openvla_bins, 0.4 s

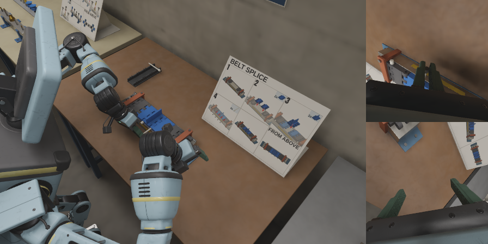R 25 142 861, 45 40 80, 82 -53 -19, 100. L -171 52 1075, 48 65 59, -62 -22 75, 9. Base. Camera 1789, 0 -65 -76

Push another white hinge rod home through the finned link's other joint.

128 128 128 128 128 128 231 146 114 139 128 128 128 1 128 128 128
